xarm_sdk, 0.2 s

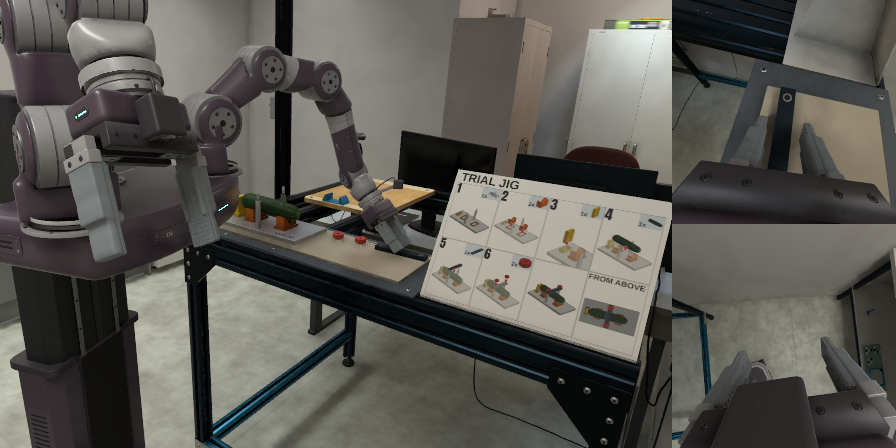R 338 -374 326, 39 -26 -88, -24 -95 17, 94. L 433 492 36, 66 -19 -73, -27 -96 1, 44. Base. Camera 593 -724 477, -26 92 -31, 96 28 4
right.set_servo_cartesian([338.0, -374.2, 326.0, 168.8, -25.7, -9.2])
right.set_gripper_position(850)
left.set_servo_cartesian([433.2, 492.1, 36.0, 179.6, -43.5, -15.4])
left.set_gripper_position(396)
base.move(0.0, 0.0, 0.0)

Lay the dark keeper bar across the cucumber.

right.set_servo_cartesian([337.9, -374.2, 326.0, 168.8, -25.7, -9.2])
left.set_servo_cartesian([436.6, 491.8, 30.9, 179.8, -43.6, -15.4])
